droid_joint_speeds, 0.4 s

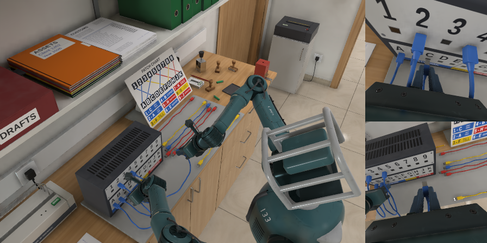R joints 130 54 -119 132 -112 82 97, 456 -247 213, 63 -23 -75, -34 -94 0, 14. L joints 101 0 -117 71 -110 46 68, 620 -79 84, 61 -21 -77, -33 -94 -1, 14. Torso joints 404. Base. Camera 232 603 1150, 18 -73 -66, -97 -24 0

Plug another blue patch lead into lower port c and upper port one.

[0.00, 0.00, 0.00, 0.00, 0.00, 0.00, 0.00, 1.00, -0.05, -0.04, 0.02, -0.15, 0.05, -0.03, -0.11, 1.00, 0.000, 0.000, 0.000, 0.000]
